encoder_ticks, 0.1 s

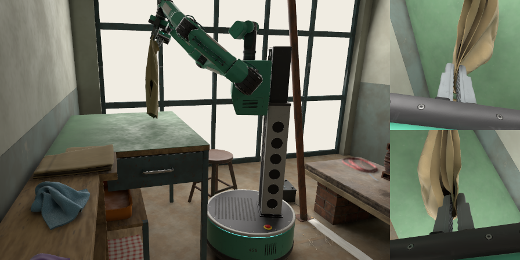R joints 106 45 -64 81 114 -87 -53, 646 -214 1289, 30 64 -70, 91 2 40, 8. L joints 129 -4 -84 50 -82 104 -33, 635 -82 1336, 40 1 -92, -92 -2 -40, 6. Torso joints 551. Base. Camera 203 1714 1225, 9 -97 -25, -100 -10 1
3260,2560,1325,2969,3347,1063,1441,8,3512,2005,1091,2617,1117,3227,1667,6,551,0,0,2048

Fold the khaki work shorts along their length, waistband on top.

3260,2560,1325,2970,3347,1064,1442,6,3513,2005,1091,2618,1117,3227,1667,4,552,0,0,2048
